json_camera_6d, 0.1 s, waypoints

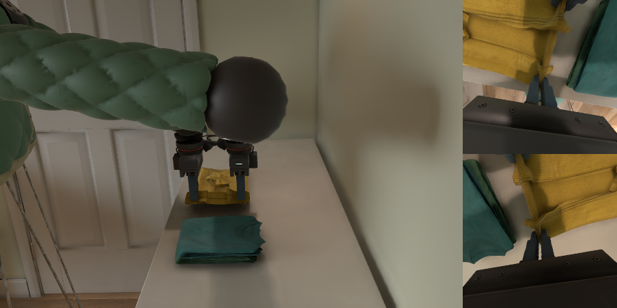R 26 105 1164, 5 94 34, 4 -34 94, 7. L -97 107 1172, 5 94 33, -4 34 -94, 6. Base. Camera 1314, -5 -94 -34
{"right": {"position": [0.026, 0.105, 1.164], "rotation": [-0.998, 0.036, 0.057, 0.042, -0.339, 0.940], "gripper": 0.007}, "left": {"position": [-0.097, 0.107, 1.172], "rotation": [0.998, -0.037, -0.055, -0.040, 0.336, -0.941], "gripper": 0.006}, "base": [0.000, 0.000, 0.000]}

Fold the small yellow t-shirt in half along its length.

{"right": {"position": [0.025, 0.094, 1.153], "rotation": [-0.998, 0.032, 0.058, 0.044, -0.341, 0.939], "gripper": 0.004}, "left": {"position": [-0.099, 0.096, 1.161], "rotation": [0.998, -0.038, -0.055, -0.039, 0.339, -0.940], "gripper": 0.000}, "base": [0.000, -0.001, 0.000]}
